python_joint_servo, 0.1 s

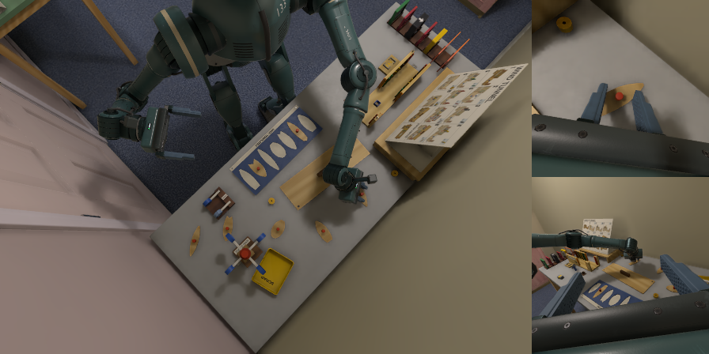R joints -19 39 63 134 -53 77 -38, 292 -305 1068, 57 81 -11, 82 -57 7, 110. L joints 73 -1 -89 45 -143 82 98, 655 98 767, 45 45 -77, 70 -71 -1, 38. Torso joints 308. Base. Camera 614 -261 1827, -17 9 -98, 50 87 -1
right.servo_j([-0.338, 0.677, 1.098, 2.345, -0.927, 1.351, -0.659])
right.gripper.move(0.110)
left.servo_j([1.270, -0.016, -1.558, 0.779, -2.497, 1.435, 1.712])
left.gripper.move(0.038)
torso.move(0.308)
base.move(0.000, 0.000, 0.000)

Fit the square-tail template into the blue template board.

left.servo_j([1.256, -0.026, -1.564, 0.753, -2.503, 1.415, 1.714])
left.gripper.move(0.002)
